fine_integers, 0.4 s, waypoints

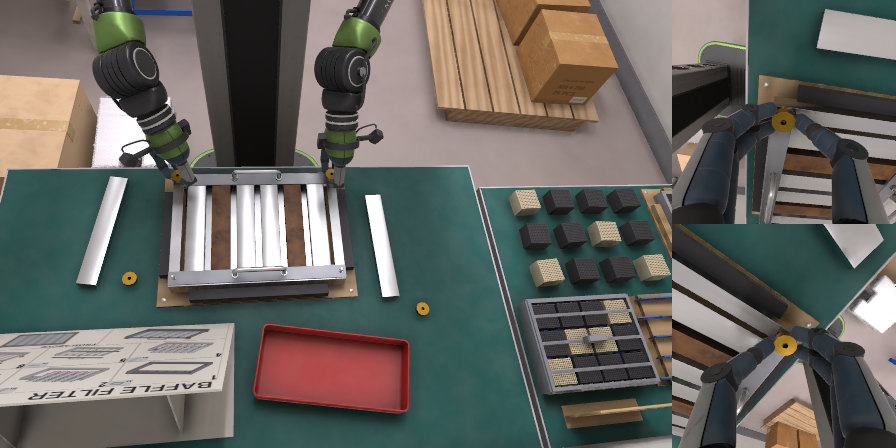R 266 -151 57, 0 1 -100, -77 -64 0, 17, tips 0 -18 146, 12 16 147, -12 17 147. L 263 158 56, 0 0 -100, 100 7 0, 18, tips 0 19 146, 12 -16 147, -12 -15 147. Base. Camera 787 3 877, -44 16 -88, 9 99 14
26622,-15051,5700,-28393,13314,85,1725,0,-1803,14556,1152,1610,14725,-1151,1654,14684,26306,15847,5604,-21420,-22920,18,1803,0,1937,14585,1151,-1619,14670,-1151,-1533,14703,0,0,0

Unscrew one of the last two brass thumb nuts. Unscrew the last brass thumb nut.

26573,-15007,5632,-30252,8361,86,2,0,-603,14156,1151,449,14250,-1152,750,14301,26331,15870,5526,-17294,-26187,44,13,0,37,13785,1151,-519,14170,-1152,-333,14203,13,1,1
